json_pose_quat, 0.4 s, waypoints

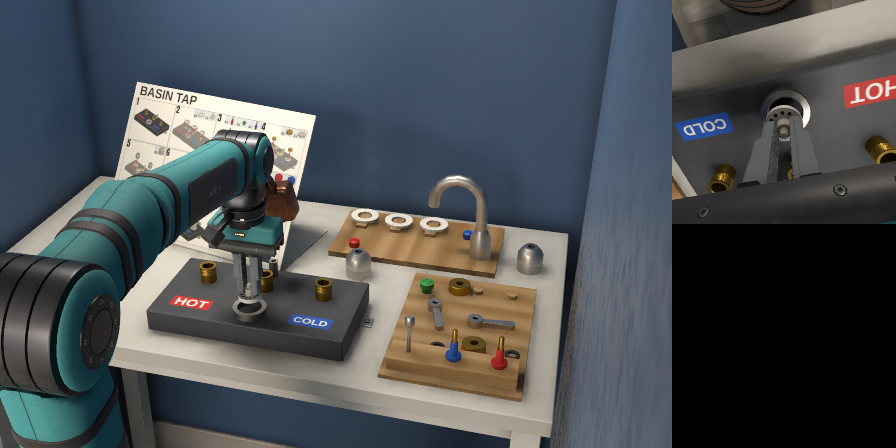R 525 35 93, 0 -1 -100, -4 100 -1, 13. Camera -546 -460 837, 84 27 -47, 31 -95 0
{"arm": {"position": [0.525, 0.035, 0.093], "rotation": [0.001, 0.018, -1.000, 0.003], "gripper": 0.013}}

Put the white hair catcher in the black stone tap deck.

{"arm": {"position": [0.524, 0.037, 0.090], "rotation": [0.001, 0.017, -1.000, 0.000], "gripper": 0.000}}
